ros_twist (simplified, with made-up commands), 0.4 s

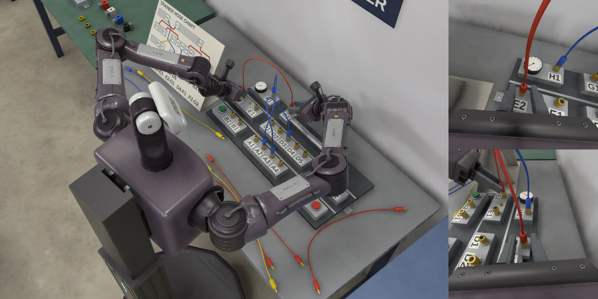R 659 25 84, 2 83 -56, 100 0 3, 26. L 591 219 85, 74 1 -67, 2 -100 1, 26. Base. Camera -275 -603 1333, 40 44 -80, 70 -71 -4

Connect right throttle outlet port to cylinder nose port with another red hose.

right_twist: {linear: {x: -0.003, y: -0.085, z: 0.075}, angular: {x: -0.12, y: 0.01, z: -0.01}}
right_gripper: {position: 0.026}
left_twist: {linear: {x: -0.057, y: -0.004, z: 0.103}, angular: {x: 0.14, y: -0.04, z: -0.13}}
left_gripper: {position: 0.026}
cmd_vel: {linear: {x: 0.000, y: 0.000}, angular: {z: 0.000}}
